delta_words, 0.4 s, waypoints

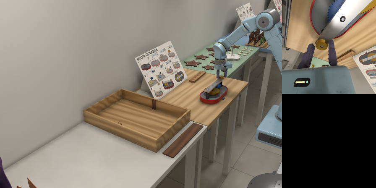R 472 747 1672, 1 100 0, -97 1 -22, 40. Base. Camera 1702, -2 46 89, 100 4 0

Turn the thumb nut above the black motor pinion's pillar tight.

R right 10 near 12 ccw 51 B500500500
